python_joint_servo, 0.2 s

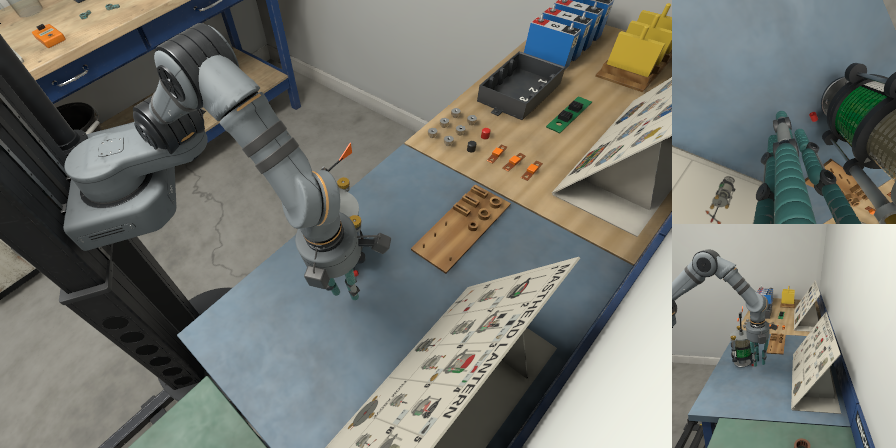R joints -1 59 41 96 -4 50 77, 457 -320 903, 10 6 -99, -42 91 1, 30. Torso joints 775. Base. Camera 411 -763 1667, 7 62 -78, 96 -26 -12
arm.servo_j([-0.014, 1.025, 0.723, 1.676, -0.065, 0.869, 1.349])
arm.gripper.move(0.030)
torso.move(0.775)
base.move(0.000, 0.000, 0.000)

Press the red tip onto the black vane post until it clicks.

arm.servo_j([-0.045, 1.058, 0.756, 1.678, -0.032, 0.824, 1.567])
